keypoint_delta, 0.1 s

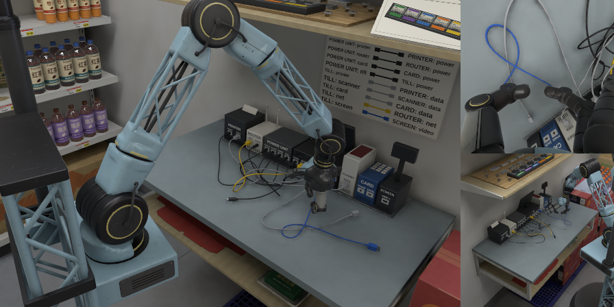R 283 779 1080, -3 97 24, -11 -24 96, 25, tips 0 -25 158, 30 125 157, 0 23 160, -30 125 157. Base. Camera 851, 1 49 87, 100 -2 0

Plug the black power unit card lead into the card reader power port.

R457505484503499489516506482t500500500i500500499m500500500r500500500
